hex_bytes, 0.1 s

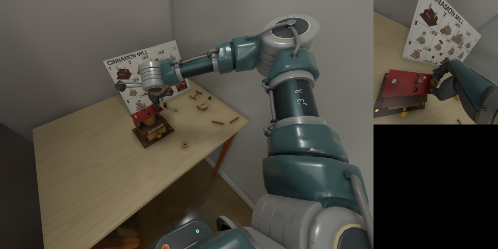R -134 411 453, 0 100 1, -22 -1 98, 18, tips 15 30 124, 23 63 125, 7 63 125, -10 43 56, -22 42 51. Base. Camera 553, 0 77 64, 100 0 0

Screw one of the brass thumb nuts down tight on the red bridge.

8008007FA800800800F6A7E975984C81085F82680585982C800800800800800800800800800
